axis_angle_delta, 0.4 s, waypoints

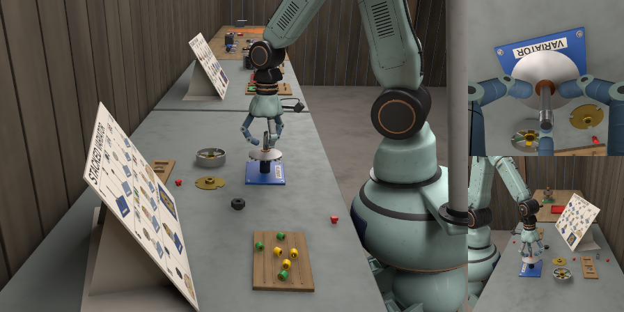R 274 -141 87, -1 2 -100, 68 74 1, 34, tips 0 -25 133, 22 12 133, -22 13 132. Base. Camera 306 1012 512, 5 -93 -37, -100 -5 0

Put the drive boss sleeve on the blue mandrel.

position: 1.0 0.4 7.4; gripper: 3.4; thumb: 0.0 -0.1 0.0; index: 0.0 0.0 0.0; middle: 0.0 0.0 0.0
base: -0.1 -0.1 0.0
